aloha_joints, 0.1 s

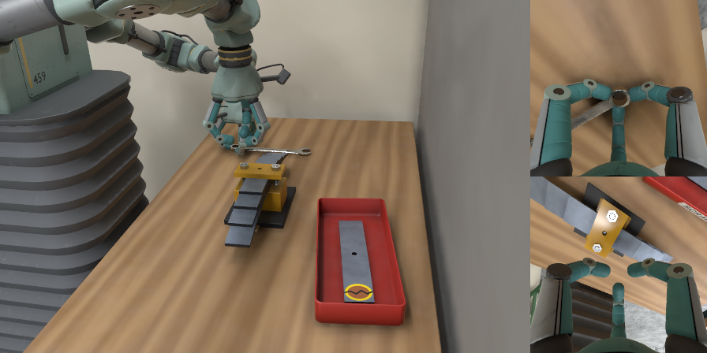R joints 106 6 -109 97 -99 84 -28, 445 42 1006, 0 1 -100, 0 -100 -1, 27, tips 0 -21 133, 19 11 133, -19 10 133. L joints 17 62 -28 119 -159 124 173, 336 381 838, -9 1 -100, -100 5 9, 20, tips 0 21 132, 20 -7 130, -10 -6 129. Torso joints 409. Base. Camera 698 -824 1368, -21 87 -44, 98 21 -4
[0.290, 1.074, -0.489, 2.081, -2.770, 2.163, 3.024, 0.14, 0.000, 0.021, 0.132, 0.020, -0.007, 0.130, -0.010, -0.006, 0.129, 1.857, 0.097, -1.910, 1.696, -1.735, 1.459, -0.486, 0.19, 0.000, -0.021, 0.133, 0.019, 0.011, 0.133, -0.019, 0.010, 0.133, 0.409, 0.000, 0.000, 0.000]

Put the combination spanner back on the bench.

[0.284, 1.075, -0.486, 2.084, -2.770, 2.159, 3.026, 0.14, 0.000, 0.023, 0.132, 0.020, -0.007, 0.131, -0.010, -0.006, 0.130, 1.857, 0.097, -1.910, 1.696, -1.735, 1.459, -0.486, 0.19, 0.000, -0.022, 0.133, 0.019, 0.011, 0.133, -0.018, 0.010, 0.133, 0.409, 0.000, 0.000, 0.001]
